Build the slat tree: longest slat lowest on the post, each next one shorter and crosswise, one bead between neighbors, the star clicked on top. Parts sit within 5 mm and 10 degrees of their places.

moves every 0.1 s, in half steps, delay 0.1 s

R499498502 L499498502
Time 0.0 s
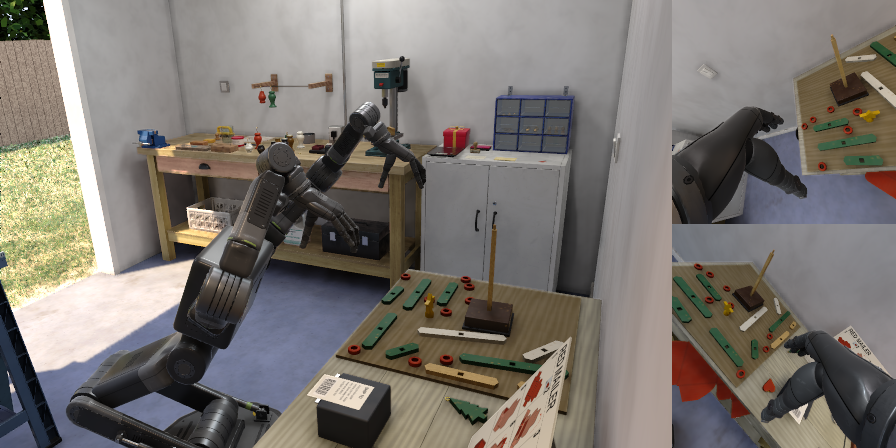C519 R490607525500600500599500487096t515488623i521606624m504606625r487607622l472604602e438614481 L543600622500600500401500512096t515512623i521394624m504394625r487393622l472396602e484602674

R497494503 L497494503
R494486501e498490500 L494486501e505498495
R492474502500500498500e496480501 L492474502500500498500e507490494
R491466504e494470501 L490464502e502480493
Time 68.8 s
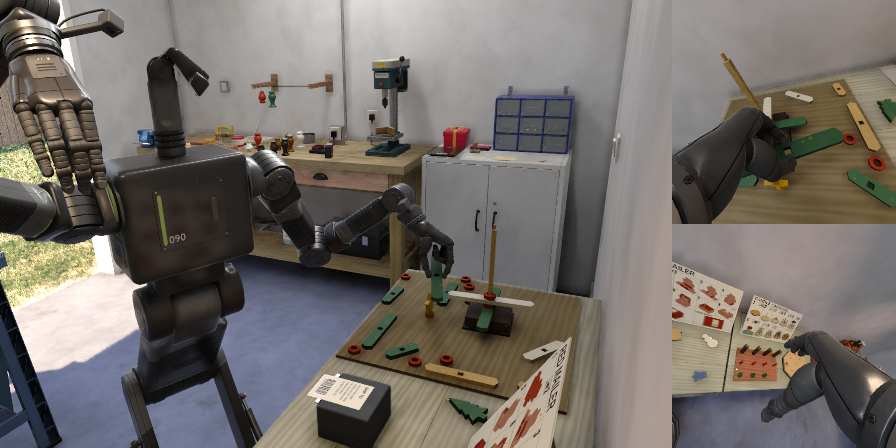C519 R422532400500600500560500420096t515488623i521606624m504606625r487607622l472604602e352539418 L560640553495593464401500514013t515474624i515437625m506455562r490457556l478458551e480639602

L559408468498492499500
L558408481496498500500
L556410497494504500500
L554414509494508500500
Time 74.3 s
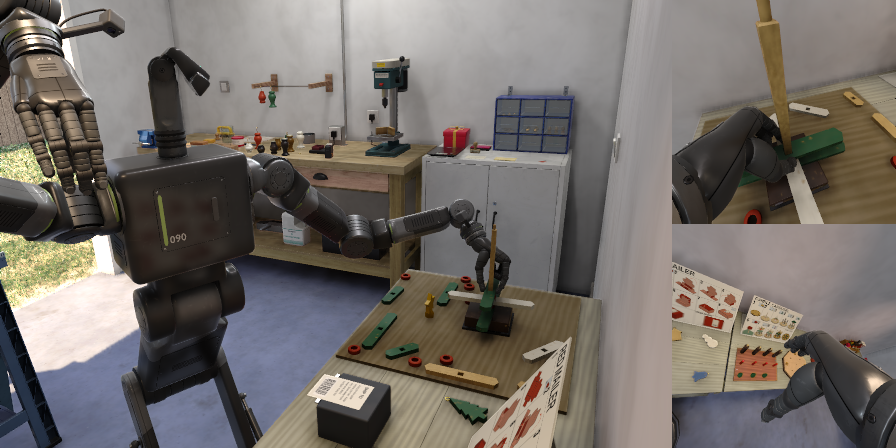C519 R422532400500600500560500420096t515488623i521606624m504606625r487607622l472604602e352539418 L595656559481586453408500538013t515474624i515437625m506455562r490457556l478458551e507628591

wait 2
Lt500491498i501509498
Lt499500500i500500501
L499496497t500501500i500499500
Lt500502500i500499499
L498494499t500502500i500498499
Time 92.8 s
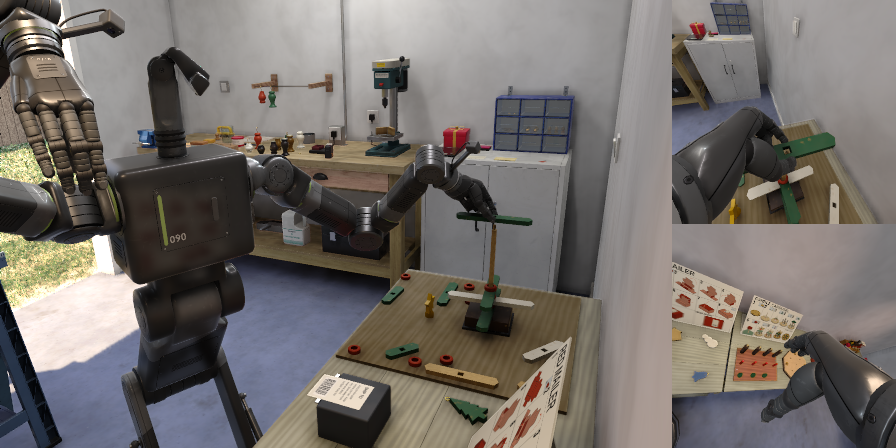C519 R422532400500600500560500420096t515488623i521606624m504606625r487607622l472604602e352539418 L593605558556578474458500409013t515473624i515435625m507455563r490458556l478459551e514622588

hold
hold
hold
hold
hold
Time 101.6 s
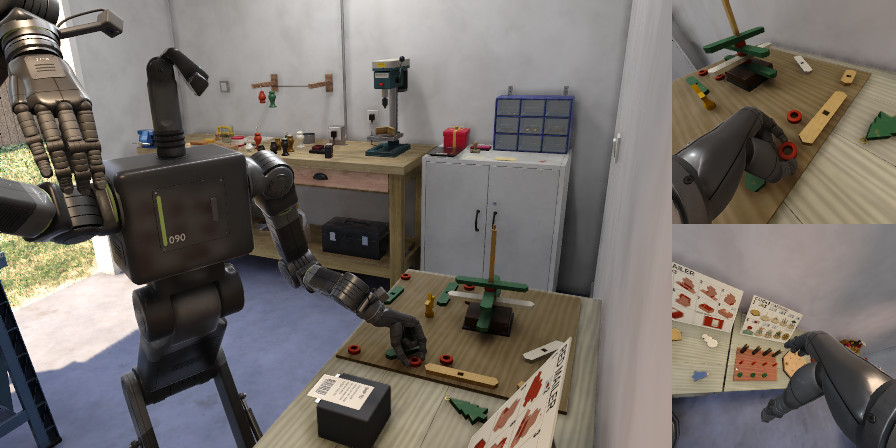C519 R421532400500600500560500420096t515488623i521606624m504606625r487607622l472604602e352539418 L538677513527587458416500446017t515477624i515433626m506457574r490460566l479461559e467649589

Lt500495499i501507498m500500499r500500499l500500499
Lt500490498i501512497m500500497r500500497l500500497
L500496500t501487497i502513496l501500497
L502488501m500500497r500500497
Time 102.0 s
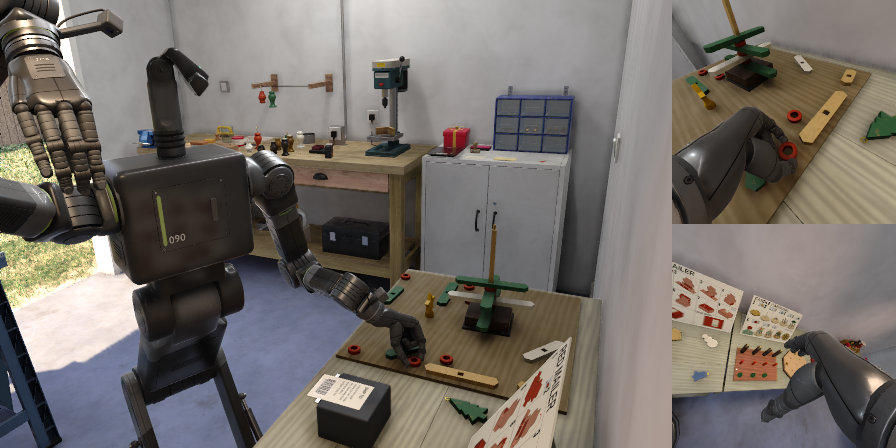C519 R421532400500600500560500420096t515488623i521606624m504606625r487607622l472604602e352539418 L538677513527587458416500446016t515476624i515435625m506457573r490460565l478461558e467649589

L503478499t501485496i502513496m500500497r500500497l501499498e512496502
L504468500m500500497l501500498
L511452506t501486497m500500497r500500497l500500498
L521438512m500500497r500500497l500500498
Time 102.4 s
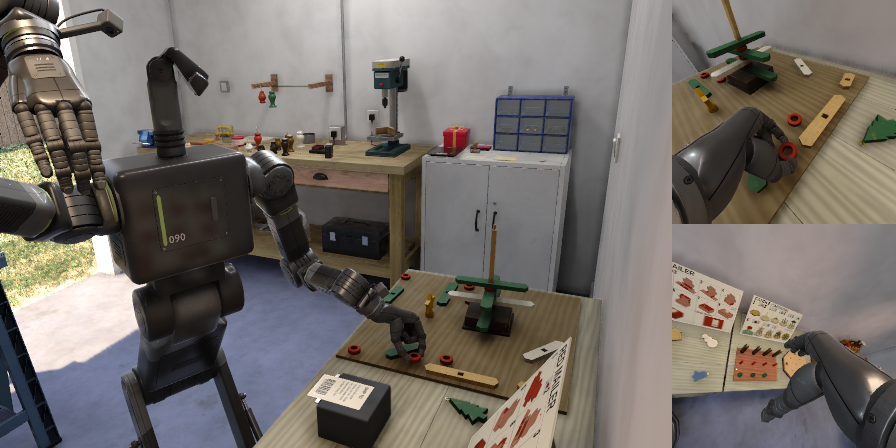C519 R421532400500600500560500420096t515488623i521606624m504606625r487607622l472604602e352539418 L538673513527587458416500446015t515475624i515435625m506456569r490460561l479460555e469649589

L534424519502498501500
L542418524t500486497m500500497r500499497l500499498e555488495
L549410529502498501500e565482498
L553408535m500500497l500499498e567478497
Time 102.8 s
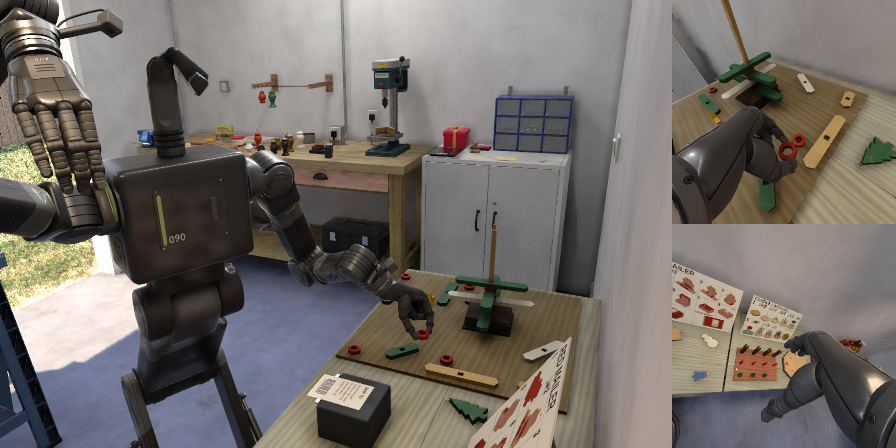C519 R421532400500600500560500420096t515488623i521606624m504606625r487607622l472604602e352539418 L544659517527587459416500445015t515476624i515435625m506456566r490460559l479460553e476647588

L557404536e568474495
L556408538t501486497m500499498r500499499l500499499e565470496
L560410541502502501500e564466500
L561412544502504501500e563462502
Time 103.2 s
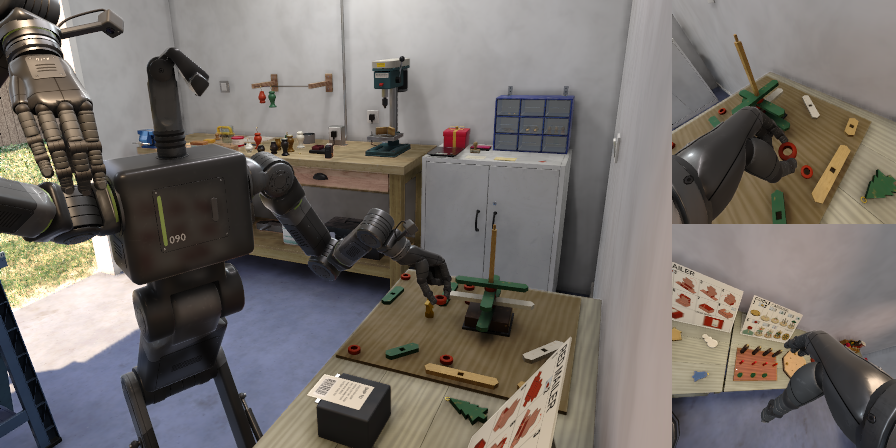C519 R422532400500600500560500420096t515488623i521606624m504606625r487607622l472604602e352539418 L556639524527587459416500445015t515476624i515435625m506456563r490459557l478459551e490642588

L564414547500506500500r499498499e559458507
L563416549500506500500
L566418552500508500500
L565422554500508500500
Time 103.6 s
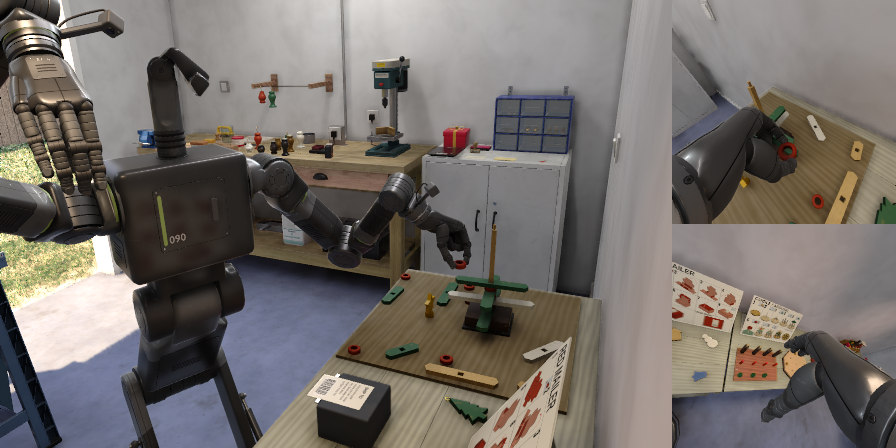C519 R422532400500600500560500420096t515488623i521606624m504606625r487607622l472604602e352539418 L569622534525588459414500448015t515476624i515435625m506455563r490457556l478458551e503634589

L565430556499508497500
L563438555499510497500
L558452556499510497500
L553464552499510497500
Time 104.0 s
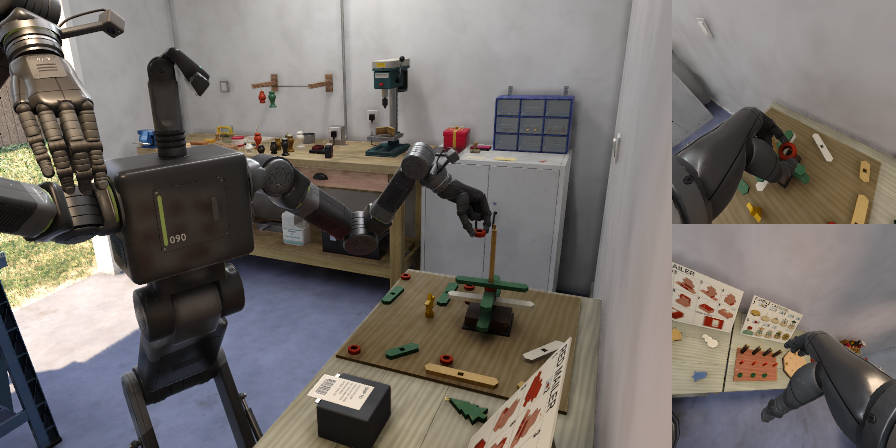C519 R422532400500600500560500420096t515488623i521606624m504606625r487607622l472604602e352539418 L583607546522587456411500455015t515476624i515435625m506455563r490457556l478458551e511624591

L545484546498508499500e507478515
L535498543500506500500
L524514534501506498500
L515518523
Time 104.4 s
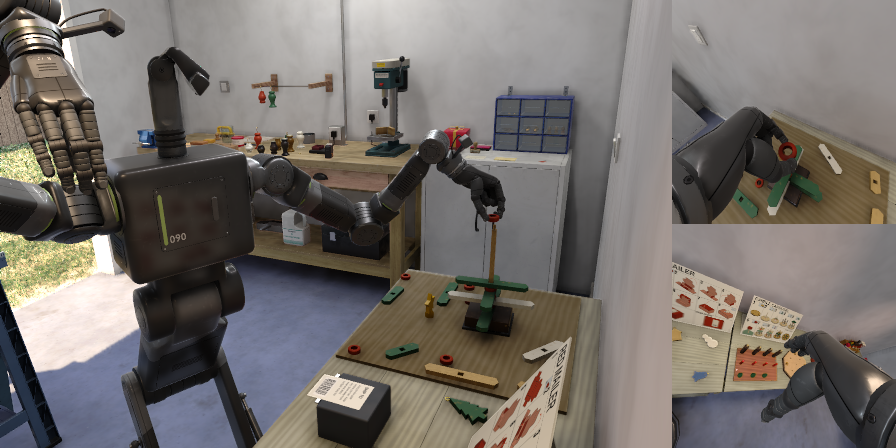C519 R422532400500600500560500420096t515488623i521606624m504606625r487607622l472604602e352539418 L593603556519587454408499460015t515476624i515435625m506455563r490457556l478458551e513619593

L507514511500502500500
hold
hold
L496498499
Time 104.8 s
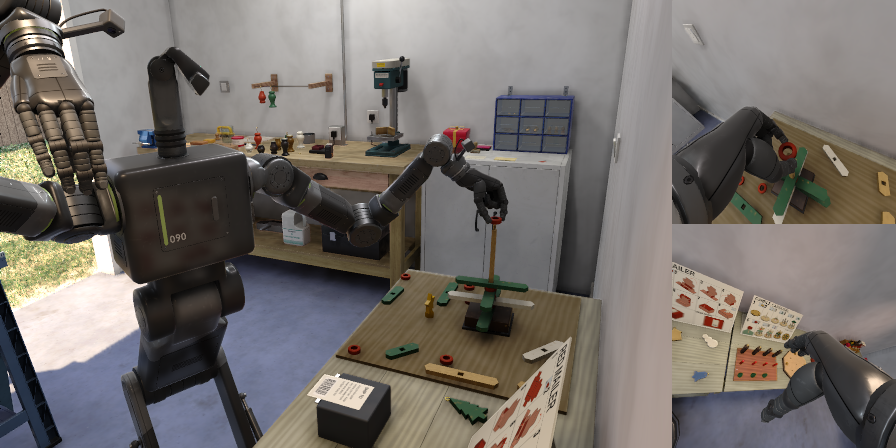C519 R422532400500600500560500420096t515488623i521606624m504606625r487607622l472604602e352539418 L595606559518587454407499463015t515476624i515435625m506455563r490457556l478458551e512621594

hold
L498500499
L499502497
L499506497
L499508497
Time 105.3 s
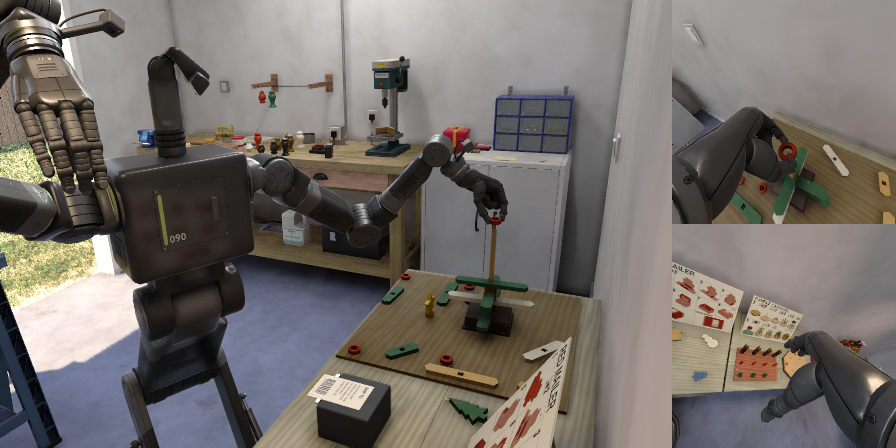C519 R422532400500600500560500420096t515488623i521606624m504606625r487607622l472604602e352539418 L595607559518587454407500462015t515476624i515435625m506455563r490457556l478458551e512621594

L499508497
L498508499
L498508499
L498508499
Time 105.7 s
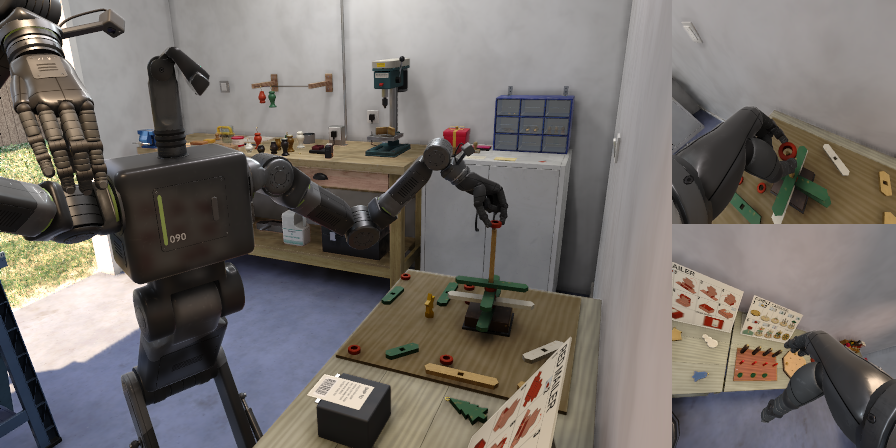C519 R422532400500600500560500420096t515488623i521606624m504606625r487607622l472604602e352539418 L595609559518587454407500462015t515476624i515435625m506455563r490457556l478458551e511623593

L498508499
L496508499
L496506499
L499506497
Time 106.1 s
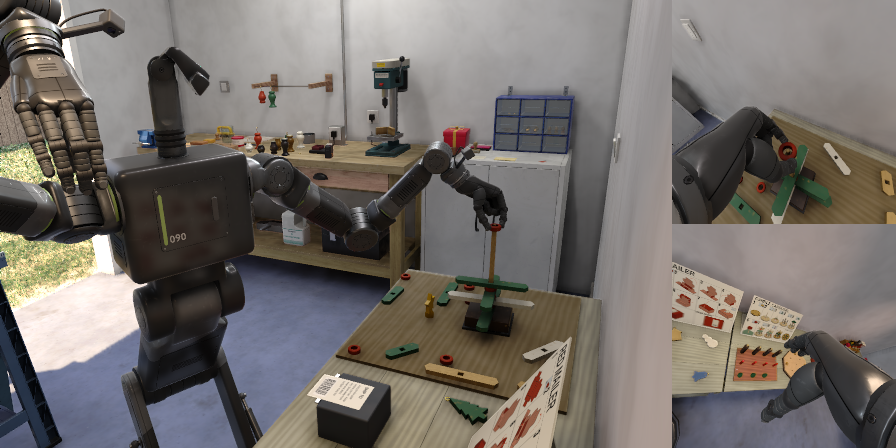C519 R422532400500600500560500420096t515488623i521606624m504606625r487607622l472604602e352539418 L595611559518587454407500462015t515476624i515435625m506455563r490457556l478458551e510624593

hold
hold
L498498499
hold
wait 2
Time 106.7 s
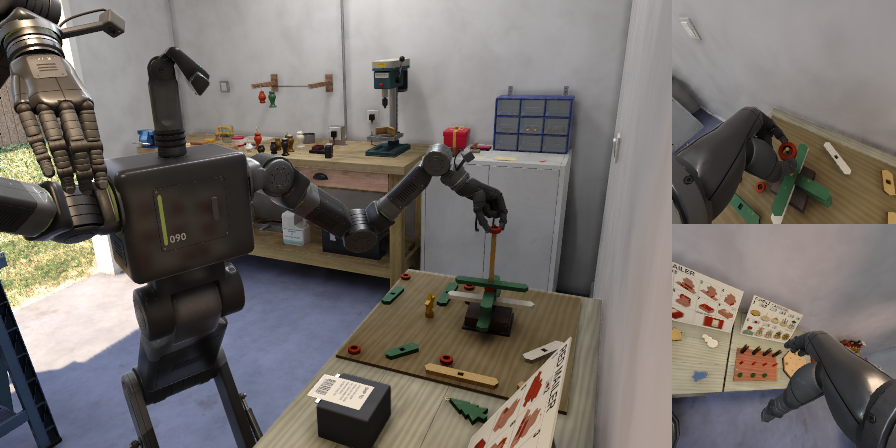C519 R422532400500600500560500420096t515488623i521606624m504606625r487607622l472604602e352539418 L595613559518587454407500462015t515476624i515435625m506455563r490457556l478458551e509624593

L497496497
L495496496
hold
hold
hold
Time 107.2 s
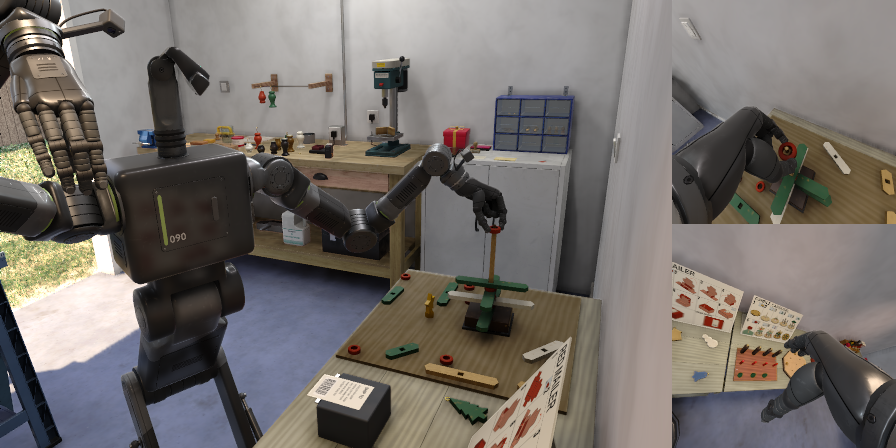C519 R422532400500600500560500420096t515488623i521606624m504606625r487607622l472604602e352539418 L594612559518587454407500462015t515476624i515435625m506455563r490457556l478458551e509625593

L498510499
L498528499
L498548499
L498560499
L498574499
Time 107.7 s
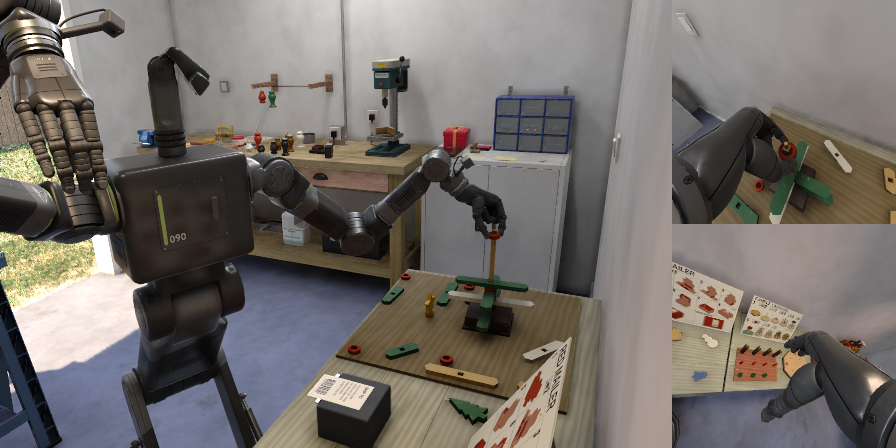C519 R422532400500600500560500420096t515488623i521606624m504606625r487607622l472604602e352539418 L594620559518587454407500462015t515476624i515435625m506455563r490457556l478458551e505629592

L498582499
L498584499
L498580499
L499566497e470522500
